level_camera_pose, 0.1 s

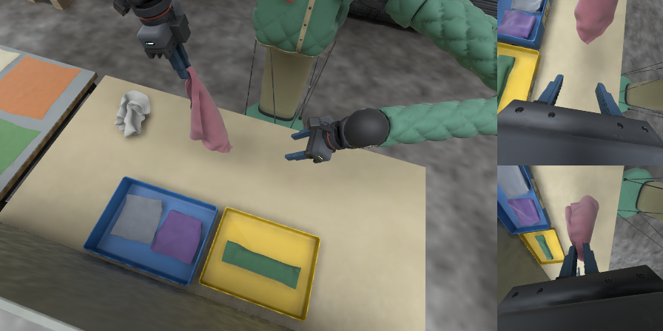R -134 399 410, 19 98 -7, 22 3 98, 13. L 151 579 311, -58 79 20, 32 0 95, 62. Base. Camera 847, 3 92 40, 100 -4 0
R467600353519598493522503598013 L538645328442579520532500595062 B500500500

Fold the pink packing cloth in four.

R467600353519598493522503598007
